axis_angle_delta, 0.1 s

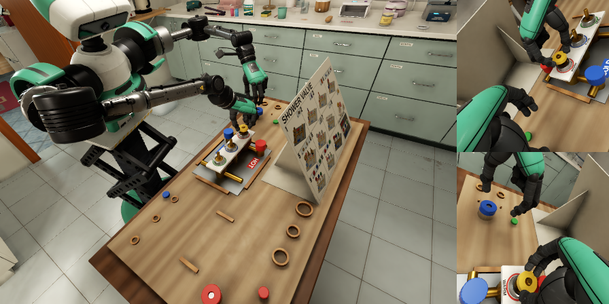R 538 50 128, -1 2 -100, 71 70 1, 27, tips 15 24 125, 24 66 126, 6 65 126, -10 42 59, -21 41 53. L 527 208 142, 0 0 -100, -70 71 0, 55, tips 15 -12 125, 24 -82 125, 6 -82 126, -10 -41 66, -21 -39 59. Base. Camera 738 -545 604, -30 66 -69, 94 34 -8

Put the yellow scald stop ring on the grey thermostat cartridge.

right position: 0.0 0.0 -1.4; gripper: 1.1; thumb: 0.1 0.7 -0.1; index: 0.0 -0.4 -0.1; middle: 0.1 -0.3 -0.1; ring: 0.0 0.0 0.0; little: 0.0 0.0 0.0
left position: 0.0 0.0 0.0; gripper: 5.6; thumb: 0.0 0.0 0.0; index: -0.1 0.0 0.0; middle: 0.0 0.0 0.0; ring: 0.0 0.0 0.0; little: 0.1 0.0 0.0
base: 0.0 0.0 0.0
